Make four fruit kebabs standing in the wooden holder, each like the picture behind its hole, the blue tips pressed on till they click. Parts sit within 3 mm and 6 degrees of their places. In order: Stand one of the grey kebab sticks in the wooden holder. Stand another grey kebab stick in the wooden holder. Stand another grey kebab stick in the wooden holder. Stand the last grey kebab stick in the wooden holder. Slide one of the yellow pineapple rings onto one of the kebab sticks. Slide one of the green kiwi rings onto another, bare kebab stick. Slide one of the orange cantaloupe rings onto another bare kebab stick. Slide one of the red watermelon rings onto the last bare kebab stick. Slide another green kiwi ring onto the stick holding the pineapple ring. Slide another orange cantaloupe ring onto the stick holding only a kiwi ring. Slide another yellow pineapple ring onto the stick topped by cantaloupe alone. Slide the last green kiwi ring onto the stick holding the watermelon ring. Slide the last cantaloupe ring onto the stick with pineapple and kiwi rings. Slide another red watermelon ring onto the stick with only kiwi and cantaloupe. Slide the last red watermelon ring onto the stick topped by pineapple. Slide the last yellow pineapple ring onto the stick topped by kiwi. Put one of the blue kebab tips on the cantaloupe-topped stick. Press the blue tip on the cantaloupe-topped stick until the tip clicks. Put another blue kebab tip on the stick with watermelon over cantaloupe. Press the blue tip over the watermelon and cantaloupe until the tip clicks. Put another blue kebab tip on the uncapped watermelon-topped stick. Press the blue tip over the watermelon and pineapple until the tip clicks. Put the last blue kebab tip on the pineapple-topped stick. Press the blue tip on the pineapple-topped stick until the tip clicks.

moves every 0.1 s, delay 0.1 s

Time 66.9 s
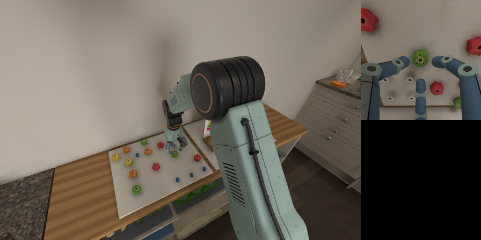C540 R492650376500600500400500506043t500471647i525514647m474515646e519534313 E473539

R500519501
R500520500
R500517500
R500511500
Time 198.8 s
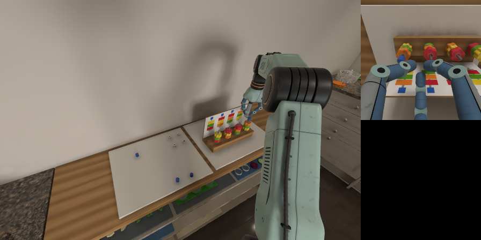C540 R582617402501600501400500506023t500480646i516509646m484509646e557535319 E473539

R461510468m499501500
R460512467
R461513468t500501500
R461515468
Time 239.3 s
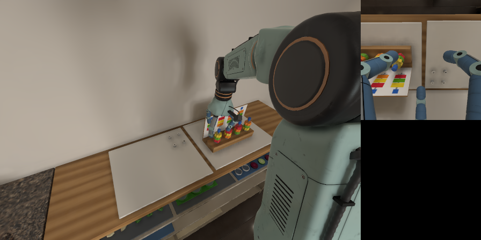C540 R537607368500600500400500506082t500451647i542524647m458525646e539516286 E473539

done
